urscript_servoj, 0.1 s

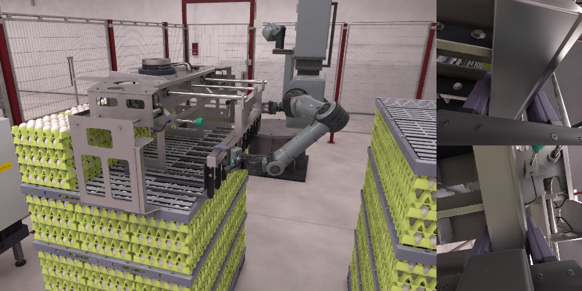R joints -52 31 59 119 -35 35 -40, 345 -499 1367, 91 41 0, 0 0 100, 49. L joints 75 123 -124 120 36 34 -17, 345 496 1367, 92 -40 0, 0 0 100, 49. Torso joints 717. Base. Camera -71 1787 1875, 29 -90 -33, -95 -30 0
servoj([-0.9149, 0.5409, 1.0216, 2.0787, -0.6052, 0.6081, -0.7025]) # right
rq_move(121) # right
servoj([1.3124, 2.1458, -2.1674, 2.0914, 0.6286, 0.5915, -0.2917]) # left
rq_move(121) # left
set_torso([0.717])
set_base([0.000, 0.000, 0.0000])

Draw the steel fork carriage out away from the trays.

servoj([-0.9104, 0.5443, 1.0189, 2.0762, -0.6029, 0.6070, -0.7020]) # right
rq_move(48) # right
servoj([1.3137, 2.1385, -2.1645, 2.0873, 0.6288, 0.5957, -0.2895]) # left
rq_move(50) # left
set_base([-0.001, 0.000, -0.0002])
